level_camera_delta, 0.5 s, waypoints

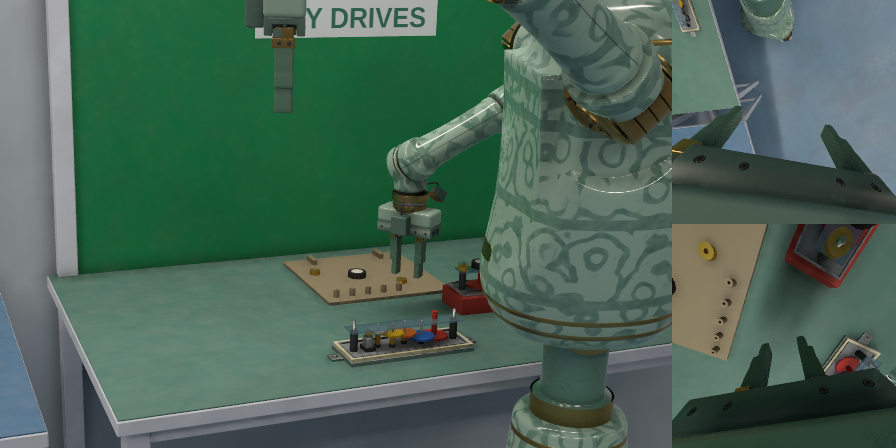R 154 659 2022, 0 100 0, 86 0 -51, 36. L -55 214 1311, 0 100 0, 4 0 -100, 110. Base. Camera 1550, 1 27 96, 100 -3 0

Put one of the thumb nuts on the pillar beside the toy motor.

R503521627500436500500 L500500500 B500500500
